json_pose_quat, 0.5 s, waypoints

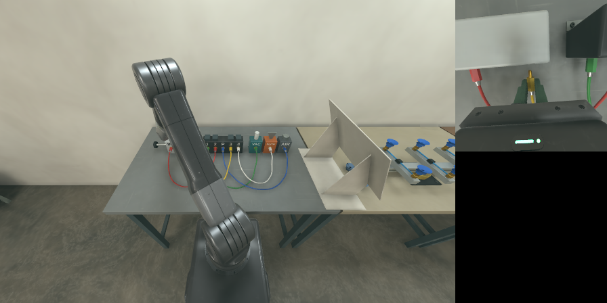R 560 245 55, 17 0 -99, 0 -100 0, 14. Base. Head 0 45. Camera -86 2 708, 71 0 -71, 0 -100 0
{"arm": {"position": [0.560, 0.245, 0.055], "rotation": [0.000, -0.997, -0.002, -0.083], "gripper": 0.014}, "base": [0.000, 0.000, 0.000], "head": [0.001, 0.782]}

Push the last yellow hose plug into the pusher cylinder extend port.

{"arm": {"position": [0.570, 0.244, 0.055], "rotation": [-0.001, -0.996, -0.002, -0.086], "gripper": 0.000}}
